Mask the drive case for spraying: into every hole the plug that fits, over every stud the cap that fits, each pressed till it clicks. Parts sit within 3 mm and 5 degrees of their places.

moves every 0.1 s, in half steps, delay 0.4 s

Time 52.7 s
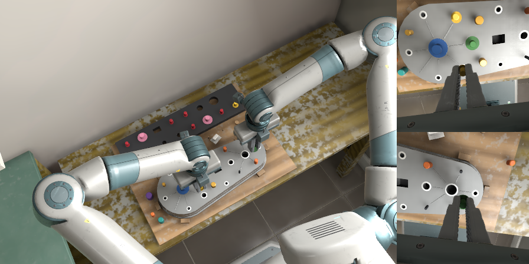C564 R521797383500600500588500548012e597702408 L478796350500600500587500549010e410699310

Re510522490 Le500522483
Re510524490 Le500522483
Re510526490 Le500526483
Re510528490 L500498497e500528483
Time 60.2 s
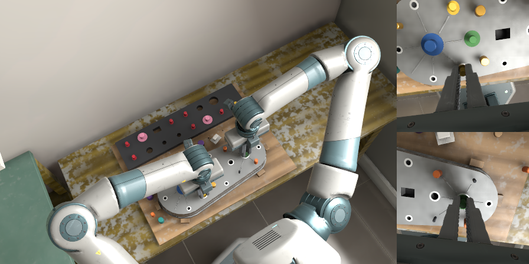C564 R514805382500600500588500548012e590730419 L480805347500600500587500548010e412716302

R502536499e494506502 L499536498
R502522499e497496495 L499524498
R502510499e500492493 L499510498
R502502499 L499502498
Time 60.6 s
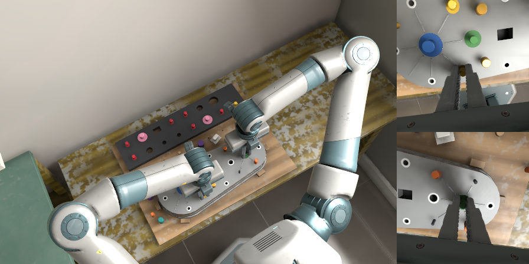C564 R514807381500600501588500548012e589730419 L480807347500600501587500549011e412716303

R502496499 L499496498
R502494499 L499494498
hold
hold
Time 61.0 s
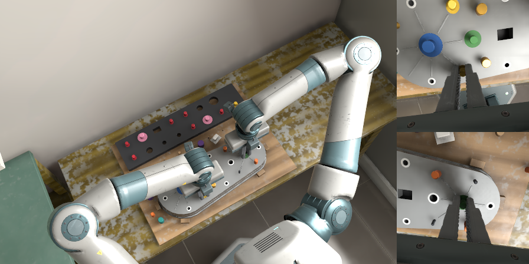C564 R514807381500600501588500548012e590728418 L480807347500600501587500548010e412716302

hold
R500494497500500500510 L499494498500500500522
hold
hold
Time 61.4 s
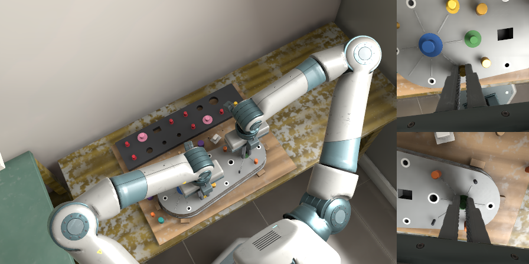C564 R514807382500600500588500548012e590728417 L480807347500600500587500549010e412716302

hold
R499486498 L500488497
R499464498 L500464497
R495450511500496500500 L487452499500492500500
